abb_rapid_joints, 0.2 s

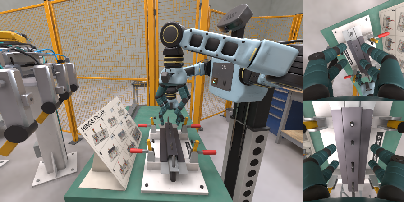R joints 80 4 -86 84 -100 91 89, 428 73 156, 0 2 -100, -99 17 0, 64, tips 19 -40 131, 19 40 131, -19 40 131, -19 -40 131. L joints 104 61 -85 93 -82 106 3, 484 322 328, 0 -1 -100, 86 -52 0, 26, tips 19 22 131, 19 -21 131, -19 -21 131, -19 21 131. Torso joints 750. Base. Camera 601 752 487, -10 -95 -29, -99 11 -2
T_ROB_R: MoveAbsJ [79.8,3.9,-86.0,84.0,-100.4,90.9,89.2], vmax, fine, tool0;
T_ROB_R: g_MoveTo 64.3;
T_ROB_R: Set_thumb [18.9,-40.2,131.3];
T_ROB_R: Set_index [18.6,40.3,131.1];
T_ROB_R: Set_middle [-18.6,40.5,131.0];
T_ROB_R: Set_ring [-18.6,-40.4,130.9];
T_ROB_L: MoveAbsJ [104.3,60.5,-85.3,93.1,-81.7,106.3,2.9], vmax, fine, tool0;
T_ROB_L: g_MoveTo 26.4;
T_ROB_L: Set_thumb [18.6,21.6,131.2];
T_ROB_L: Set_index [18.6,-21.0,131.2];
T_ROB_L: Set_middle [-18.6,-21.0,131.1];
T_ROB_L: Set_ring [-18.6,21.3,131.0];
Set_torso [749.7];
Set_base [0.0,0.0,0.0];

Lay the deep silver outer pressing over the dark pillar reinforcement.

T_ROB_R: MoveAbsJ [81.2,18.3,-83.7,99.4,-97.3,94.4,90.0], vmax, fine, tool0;
T_ROB_R: g_MoveTo 64.4;
T_ROB_R: Set_thumb [18.9,-40.4,131.3];
T_ROB_R: Set_index [18.6,40.3,131.7];
T_ROB_R: Set_middle [-18.6,40.2,131.6];
T_ROB_R: Set_ring [-18.6,-40.5,131.6];
T_ROB_L: MoveAbsJ [104.3,60.6,-85.3,93.0,-81.7,106.3,2.8], vmax, fine, tool0;
T_ROB_L: g_MoveTo 26.8;
T_ROB_L: Set_thumb [18.6,21.8,131.3];
T_ROB_L: Set_index [18.6,-21.2,131.3];
T_ROB_L: Set_middle [-18.6,-21.3,131.2];
T_ROB_L: Set_ring [-18.6,21.3,131.2];
Set_base [0.0,0.3,0.0];
